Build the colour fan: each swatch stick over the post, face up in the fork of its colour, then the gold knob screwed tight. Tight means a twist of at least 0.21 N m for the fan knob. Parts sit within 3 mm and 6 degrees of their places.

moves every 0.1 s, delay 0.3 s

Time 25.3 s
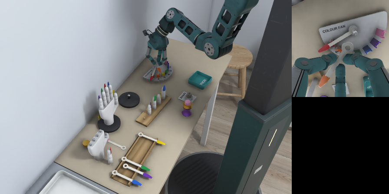C544 R509723546500600499598500520012t500484653i512507652m489506653e564665495

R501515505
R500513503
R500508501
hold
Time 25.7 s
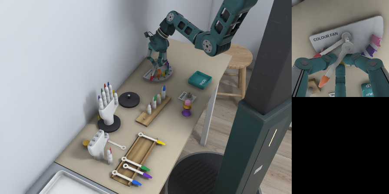C544 R510729550500600499598500517012t500484653i512507652m489506653e562665498

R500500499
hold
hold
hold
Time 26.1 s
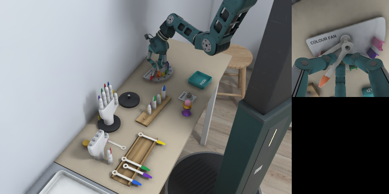C544 R510732551500600500599500517012t500484653i512507652m489506653e562664499

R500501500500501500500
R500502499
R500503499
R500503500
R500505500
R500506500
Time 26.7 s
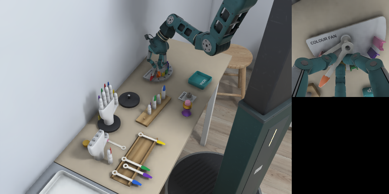C544 R510733551500600500599500516012t500484653i512507652m489506653e562664499

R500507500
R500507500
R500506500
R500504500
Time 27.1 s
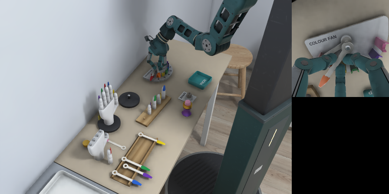C544 R510735550500600500599500516012t500484653i512507652m489506653e562664499

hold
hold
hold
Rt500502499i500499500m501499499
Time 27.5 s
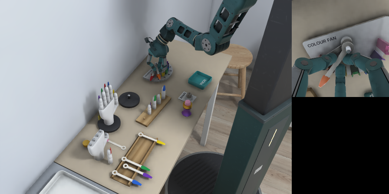C544 R510737550500600500599500516012t500484653i512507652m489506653e562664499

Rt500499500m501500500
Ri501501500m499501500
Rt500498500i502501500m498501500
Rt500498500i503501500m497502500
Rt500497500i503502500m497502500
Ri503502500m495503500
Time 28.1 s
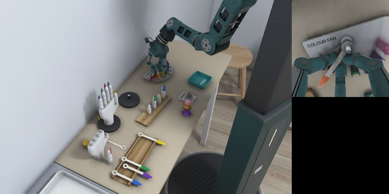C544 R510737551500600500599500516013t500482653i512507652m489506653e562664499

Rt500500499
hold
hold
hold
